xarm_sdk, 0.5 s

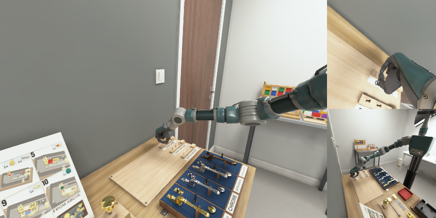R 672 -368 25, -1 -5 -100, 99 -15 0, 0, tips 17 37 106, 19 51 108, 7 44 68, -10 41 61, -22 40 55. Base. Camera 302 313 484, 45 -84 -30, -88 -48 1
arm.set_servo_cartesian([672.4, -368.1, 25.0, 179.9, 2.9, 81.4])
arm.set_gripper_position(0)
arm.move_thumb(17.3, 36.6, 106.5)
arm.move_index(19.2, 51.4, 107.6)
arm.move_middle(6.7, 44.0, 68.4)
arm.move_ring(-9.6, 40.9, 61.2)
arm.move_little(-21.6, 40.3, 55.3)
base.move(0.0, 0.0, 0.0)

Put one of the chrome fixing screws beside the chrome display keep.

arm.set_servo_cartesian([666.7, -364.3, 51.7, 180.0, 2.9, 80.9])
arm.move_thumb(17.5, 39.2, 105.3)
arm.move_index(18.9, 50.0, 106.9)
arm.move_middle(6.6, 43.9, 68.2)
arm.move_ring(-9.6, 41.0, 61.0)
arm.move_little(-21.4, 40.3, 55.3)
